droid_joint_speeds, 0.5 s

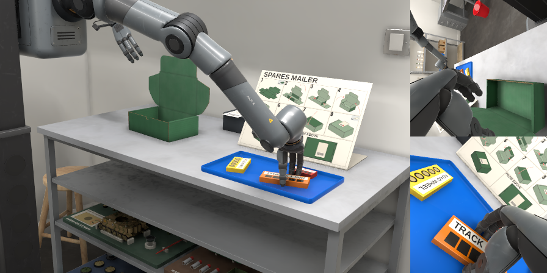R joints 24 75 -88 43 18 43 63, 429 -641 820, 0 0 -100, 93 36 0, 53, tips 17 9 124, 26 79 125, 6 79 125, -15 78 121. L joints 44 72 -40 116 109 -64 -97, 539 143 1098, 51 -24 -82, 62 77 16, 63, tips 17 -7 123, 27 -86 125, 6 -86 125, -16 -86 121. Torso joints 773. Base. Camera -716 -1286 1307, 74 62 -28, 65 -76 2

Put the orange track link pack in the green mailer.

[0.01, 0.26, 0.06, 0.34, -0.06, -0.10, 0.05, 0.64, 0.002, 0.025, -0.004, -0.002, -0.017, -0.002, 0.000, -0.012, -0.002, 0.000, 0.000, 0.000, -0.01, 0.01, 0.01, 0.01, 0.01, 0.00, 0.00, 0.35, 0.000, 0.000, 0.000, 0.000, 0.000, 0.000, 0.000, 0.000, 0.000, 0.000, 0.000, 0.000, 0.000, 0.000, 0.000, 0.000]
